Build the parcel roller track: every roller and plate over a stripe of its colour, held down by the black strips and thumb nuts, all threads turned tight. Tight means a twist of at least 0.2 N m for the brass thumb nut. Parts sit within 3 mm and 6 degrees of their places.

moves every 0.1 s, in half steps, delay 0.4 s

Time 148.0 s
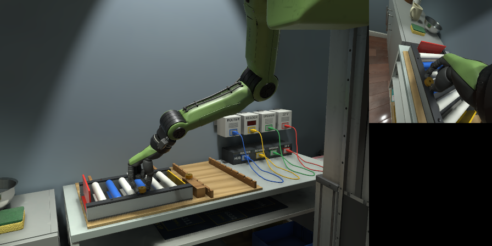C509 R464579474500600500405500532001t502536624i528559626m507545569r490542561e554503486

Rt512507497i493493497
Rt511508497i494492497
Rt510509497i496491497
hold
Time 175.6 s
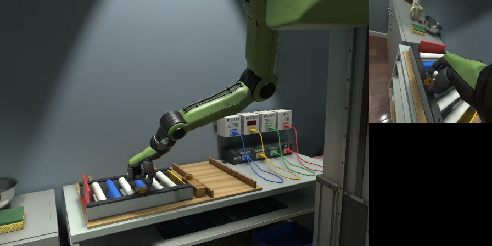C509 R464580475500600500405500532007t507532624i522563625m507545569r490542561e554503485

Rt503497500i499503500
Rt502496500i499504500
Rt497497500i502503500
Rt490499500i509500500
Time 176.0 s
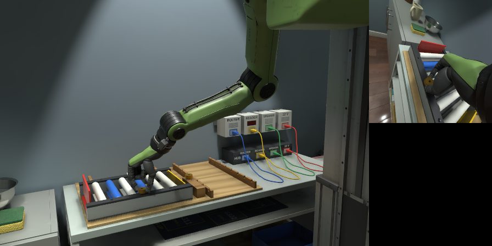C509 R464580475500600500405500532010t515530624i516565625m507545569r490542561e554503485

Rt485504500i514496500
Rt485507500i514493500
Rt492509499i507492499
Rt501510499i500491499
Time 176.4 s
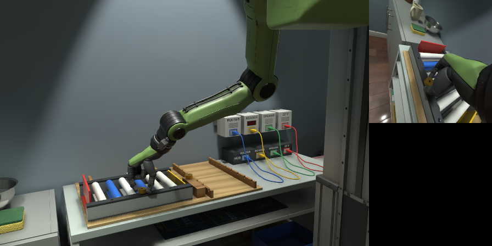C509 R464580475500600500405500532016t515526624i516569625m507545569r490542561e554503485

Rt507511499i495490498
Rt508509499i494490498
Rt508506500i495493498
Rt509505499i495494497
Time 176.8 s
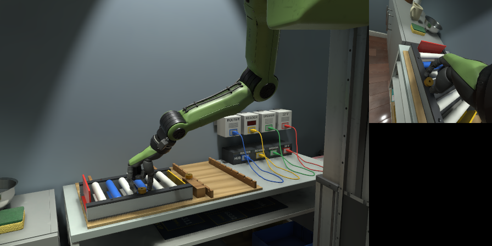C509 R464580475500600500405500532005t499533624i531561625m507545569r490542561e554503485

Rt509505499i494494497
Rt511505498i494494497
Rt512506498i493494497
Rt512507497i493493497
Rt512508497i494492497
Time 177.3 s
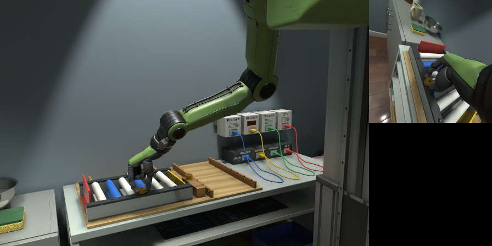C509 R464580475500600500405500532002t502535624i528559625m507545569r490542561e554503485

Ri496491497
Rt508510497
Rt503498500i498502500
Rt502495500i499505500
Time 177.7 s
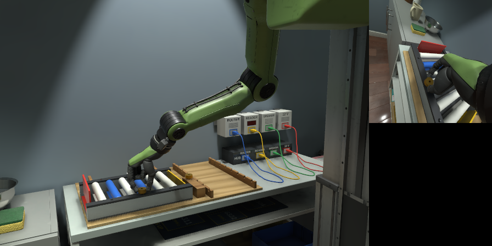C509 R464580475500600500405500532009t508531624i521564625m507545569r490542561e554503485

Rt499496500i500504500
Rt493498500i506502500
Rt486503500i512497500
Rt484507500i515493500
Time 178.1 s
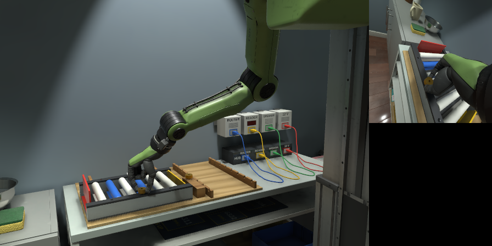C509 R464580475500600500405500532011t516529624i515565625m507545569r490542561e554503485

Rt489508500i511492500
Rt497509499i503492499
Rt505510499i496491498
Rt508510499i493490498
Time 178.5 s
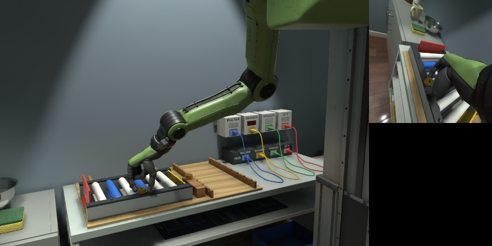C509 R464580475500600500405500532016t510526624i521569625m507545569r490542561e554503485

Rt508506500i495493498
Rt509505500i496494498
Ri496495498
Rt510505498i494495497
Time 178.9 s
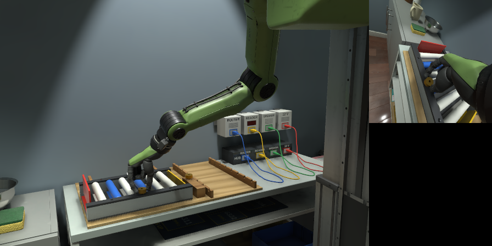C509 R464580475500600500405500532001t501536624i530559625m507545569r490542561e554503485

Rt511505498i494495497
Rt511506497i493494497
Rt511507497i494492497
Rt510508497i495492497
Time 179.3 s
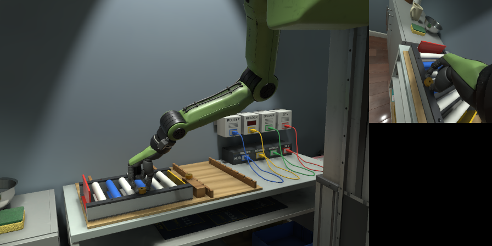C509 R464580475500600500405500532002t503535624i527560625m507545569r490542561e554503485

Rt508509497i497491498
Rt504499500i498501500
Rt503496500i499504500
Rt501495500i499505500
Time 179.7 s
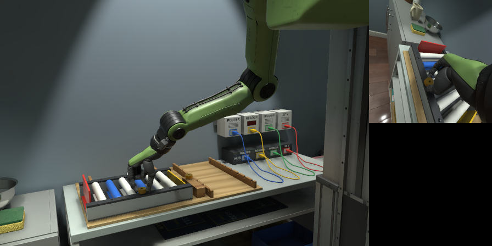C509 R464580475500600500405500532009t510531624i519564625m507545569r490542561e554503485

Rt496497500i504503500
Rt488500500i510500500
Rt484505500i515495500
Rt486508500i513493500
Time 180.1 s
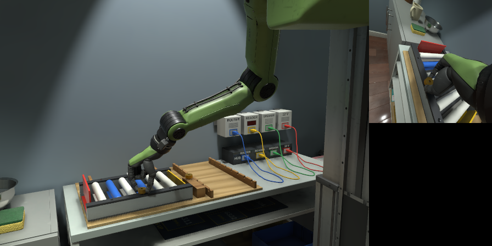C509 R464580475500600500405500532012t516528624i515566625m507545569r490542561e554503485

Rt494509500i506492500
Rt502510499i498491498
Rt508511499i494489498
Rt509506500
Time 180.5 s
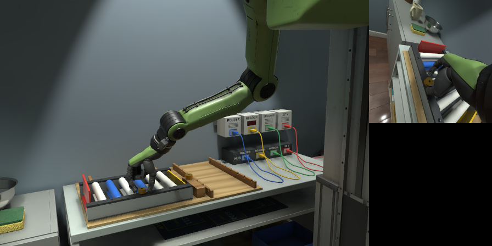C509 R464580475500600500405500532015t506527624i525568625m507545569r490542561e554503485

R500500500i495494498
Rt509505499
Rt510505498i495495497
Rt511505498i494495497
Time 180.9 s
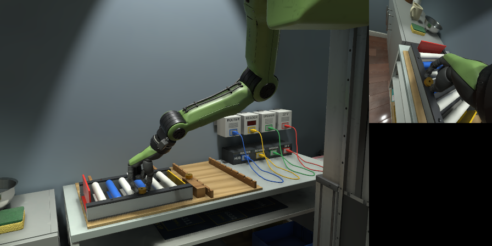C509 R464580475500600500405500532000t501536624i529559625m507545569r490542561e554503485

Rt511506498i493494497
Rt512507497i493493497
Rt511508497i494492497
Rt510510497i496491498
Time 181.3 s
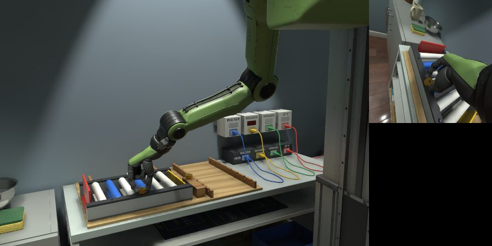C509 R464580475500600500405500532003t504534624i526560625m507545569r490542561e554503485

Rt505500500i497500500
Rt503498500i499503500
Rt502496500i499504500
Rt499497500i502503500
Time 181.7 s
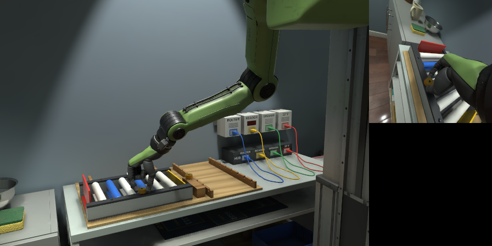C509 R464580475500600500405500532010t512530624i518565625m507545569r490542561e554503485

Rt492499500i508501500
Rt486503500i514496500
Rt484507500i514493500
Rt490508499i508492499
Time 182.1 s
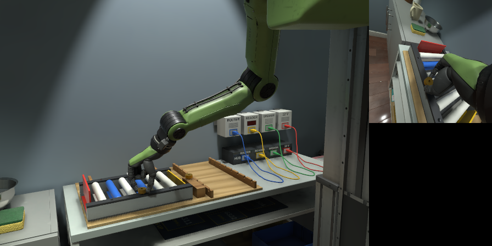C509 R464580475500600500405500532014t516527624i515568625m507545569r490542561e554503485

Rt499509499i501492499
Rt506510499i495490498
Rt508510499i494490498
Rt508506500i495493498
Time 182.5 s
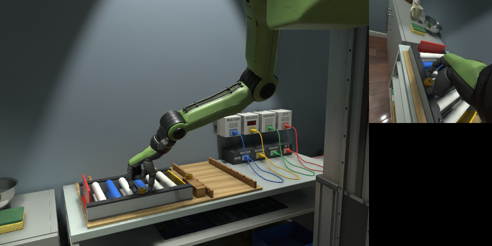C509 R464580475500600500405500532012t503528624i528566626m507545569r490542561e554503485

Rt509506500
Rt510505499i495494497
Rt511506498i494494497
Rt512506498i493494497
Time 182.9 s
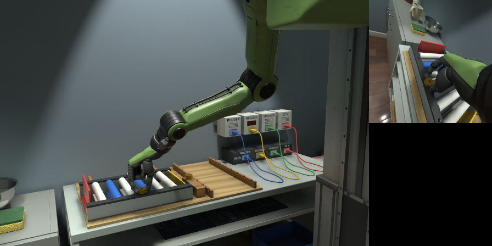C509 R464580475500600500405500532002t501535624i528559625m507545569r490542561e554503485

Rt512507497i493493497
Rt511508497i494492497
Rt509509497i495491497
Rt507510497
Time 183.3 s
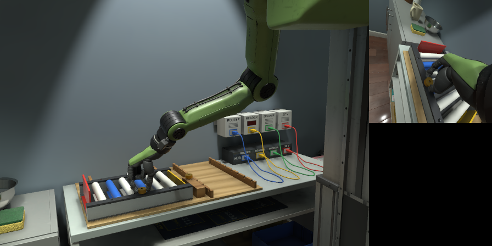C509 R464580475500600500405500532006t505533624i525562625m507545569r490542561e554503485

Rt503498500i498501500
Rt501495500i499505500
Rt500495500
Rt494497500i505503500
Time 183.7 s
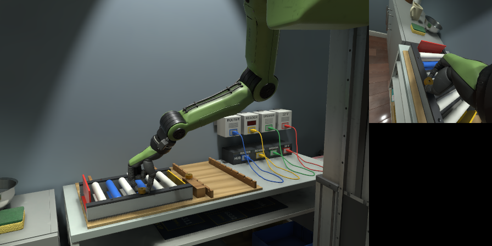C509 R464580475500600500405500532010t515530624i516565625m507545569r490542561e554503485

Rt488502500i512498500
Rt484506500i515494500
Rt488509500i512492500
Rt495509499i504492499
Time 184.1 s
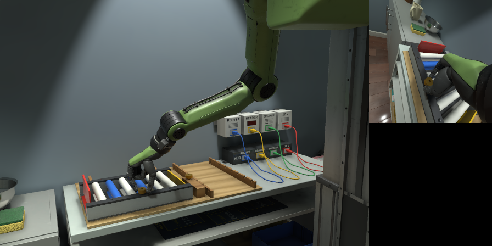C509 R464580475500600500405500532016t516526624i515569625m507545569r490542561e554503485

Rt504510499i498491498
Rt508510499i494490498
Rt509506500
Rt508505500i495494499
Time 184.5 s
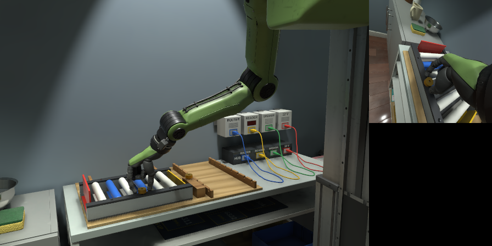C509 R464580475500600500405500532007t500532624i531563625m507545569r490542561e554503485

Rt509504499i495495498
Rt510504498i495495497
R500502500t511505498i494495497
Rt511506498i493494497
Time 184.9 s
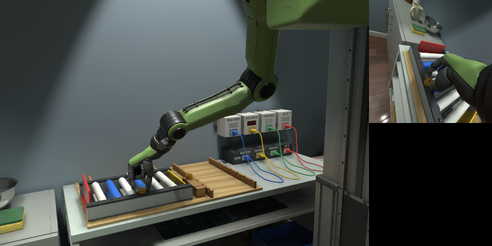C509 R464580475500600500405500532001t502536624i528558625m507545569r490542561e554503485

Rt511507497i493493497
Rt511509497i495492497
hold
Rt505499500i498501500
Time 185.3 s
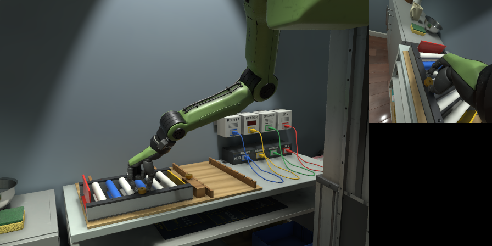C509 R464580475500600500405500532006t507532624i523562625m507545569r490542561e554503485

Rt503497500i498504500
Rt502495500i498505500
Rt497497500i502503500
Rt490499500i509500500
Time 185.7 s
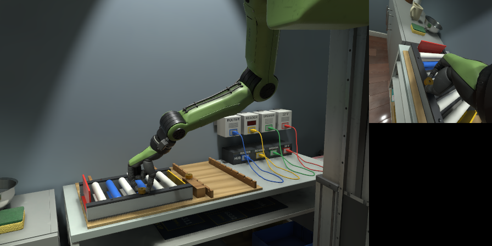C509 R464580475500600500405500532010t514530624i516564625m507545569r490542561e554503485

Rt485504500i514496500
Rt485508500i514493500
Rt493509500i508492500
Rt501510499i500491499
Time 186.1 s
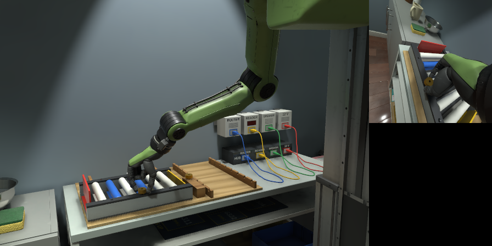C509 R464580475500600500405500532016t515526624i516569625m507545569r490542561e554504485

Rt507510499i494490498
Rt508509499i494490498
Rt508505500i495494498
Rt509505499
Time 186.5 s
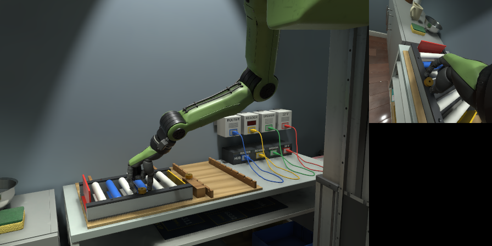C509 R464580475500600500405500532005t499533624i531561625m507545569r490542561e553504485

Rt510505499i495495497
Rt511505498i494495497
Rt512505498i494495497
Rt512506497i493494497
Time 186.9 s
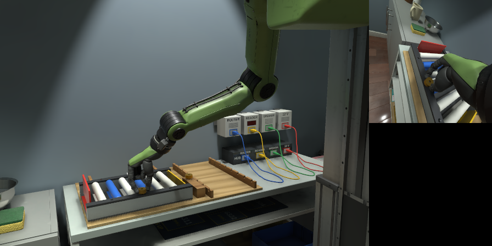C509 R464580475500600500405500532001t502536624i527559625m507545569r490542561e553504485

Rt512508497i494493497
Rt511509498i495492498
hold
Rt506506499i499495499
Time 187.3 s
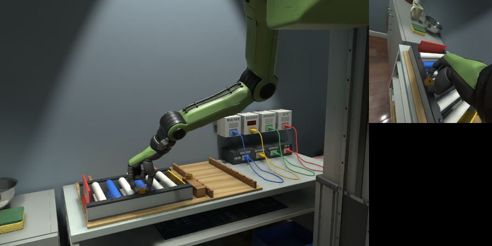C509 R464580475500600500405500532007t507532624i522563625m507545569r490542561e554504485

Rt506499499i499501499
Rt505495500i498505500
Ri499505500
hold
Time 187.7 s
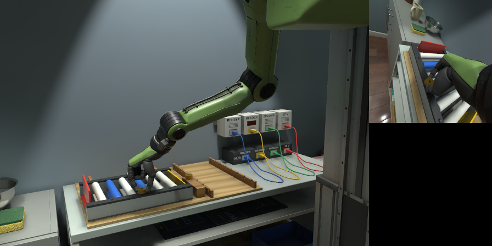C509 R464580475500600500405500532009t512530624i516564625m507545569r490542561e554504485

Rt499498500
Ri501500500
Rt500501500i500499500
Rt500500501m500499503r500499502
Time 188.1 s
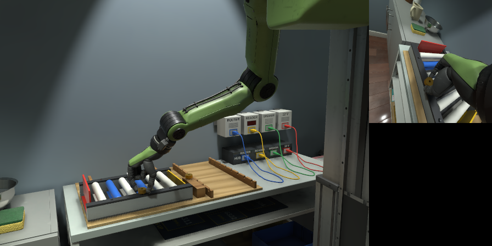C509 R464580475500600500405500532016t517526624i515569625m507545569r490542561e554504485

Rt499499501m500499504r500499504
Rm500499504r500499504
R500498500i500501500
R500494500t500499500m499500502
R501490498503496499500
R501486498507492498500m500500501
R503486499509486499500
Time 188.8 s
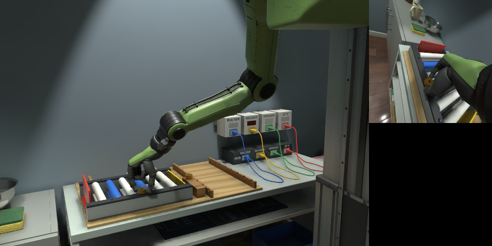C509 R464580475500600500405500532017t515524625i515569625m507544573r490541565e554504485

R503488497513478500500
R501492496515472499500
R501494496517470500500
R501496496517468500500
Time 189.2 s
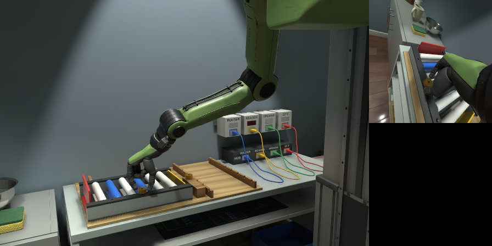C509 R464578475501600502404500529018t515523625i515570625m506543574r490541566e554503486

R503498497517468500500
R504498495517470500500
R504496495516470502500
R503496497516470502500
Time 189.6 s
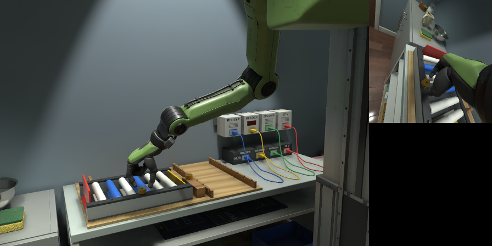C509 R464576474500599513401498510018t515523625i515570625m507543575r490541566e555502487

R501496496516472502500
R501498496513478500500
R503498497509486499500
R503500499504492499500
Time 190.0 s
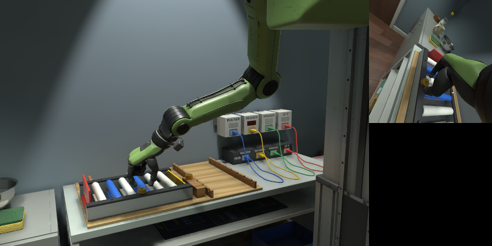C509 R465575474495597526401498486018t515523625i515570625m507543575r490541566e556501488

R500500500
R500500500500500500500
hold
hold
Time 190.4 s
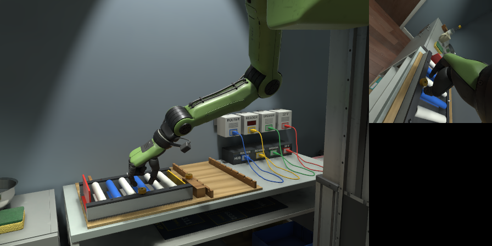C509 R465575474489593534405500470018t515523625i515570625m507543575r490541566e557501488

Rt500499500i500501500
Rt500492501i501510502m499501509
Rt500479502i503522502m498514535
Rt500472500i504529499m498542547
Rt500473497i505522498m500554539
Ri506514497m502547517
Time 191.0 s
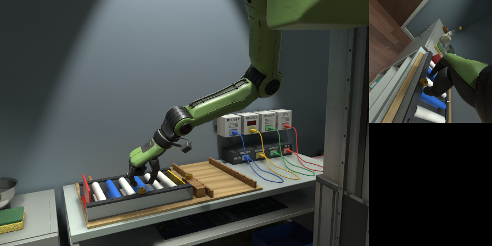C509 R465575474489593535405500469022t515522625i515573626m506543576r490541566e557501488

Rm502526502
Rm501512499
hold
hold
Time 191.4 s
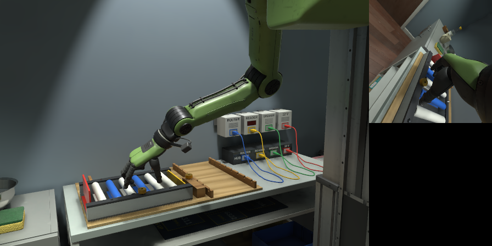C509 R465575474489593535405500469087t515493625i520602625m505588625r490541566e557501488

Rt500509501i500492501m500495500
Rt500516501i500485501m500488500
Ri500486501m500488500
Rt500512500i500489500m500488500
Rt500513500i500489500m500488500
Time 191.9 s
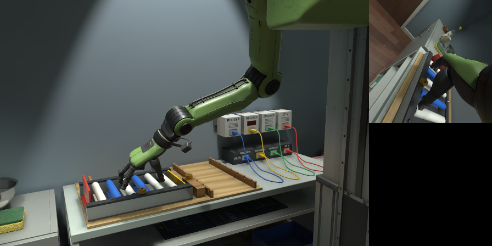C509 R465575474489593535405500469096t515488623i523605624m506606625r490541566e557501488

Rt500515500i500490500m500488500
Rt500513500i500489500m500488500
Rt500510500i500489500m500488500
Rt500507500i500490500m500488500
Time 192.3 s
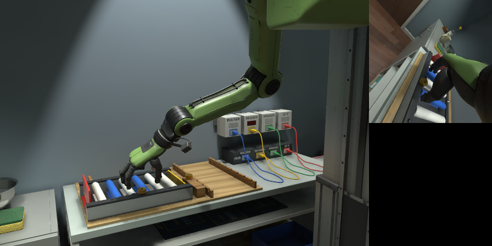C509 R465575474489593535405500469072t515504624i523589626m506593625r490541566e557501488

Rt501506499i500496499m500496499
Rt501500500i500497500m500497500
Rt500505499i500495499m500496499
Rt501516496i499489498m500490498r500500498
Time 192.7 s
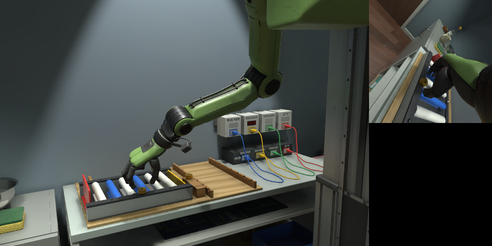C509 R465575474489593535405500469038t515521624i523574626m506576625r490541566e557501488

Rt500503500i500498500m500498500r500499500
R500502500t499495501i501504501r500500501
R500506500i501506501
R500512500
